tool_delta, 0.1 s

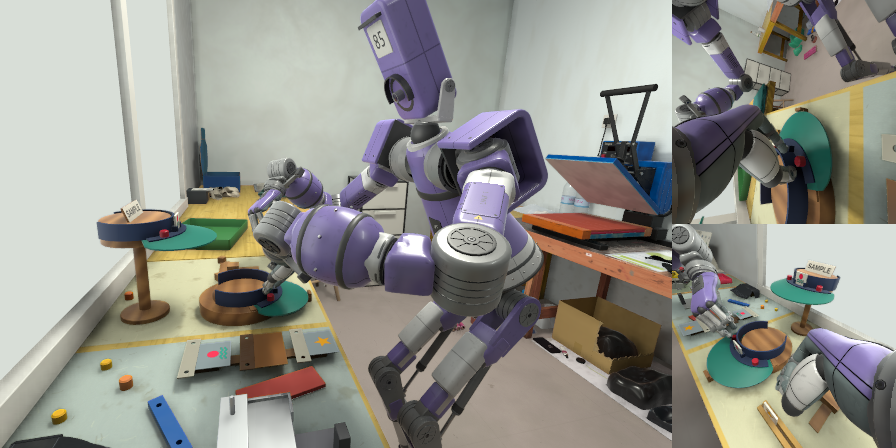R -166 263 907, 30 91 -30, -71 0 -70, 0, tips 25 47 83, 17 54 126, 6 43 76, -10 40 67. L -124 308 690, -50 82 29, -45 4 -89, 12, tips 15 -27 124, 15 -67 126, 6 -43 74, -10 -40 66. Base. Camera 379, 1 24 97, 100 -4 0

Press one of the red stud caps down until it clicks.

R500500500t497498498i501496498m500500499r500500499 L500501498499500499501t500500500i500500500m500500500r500500500 B500500500
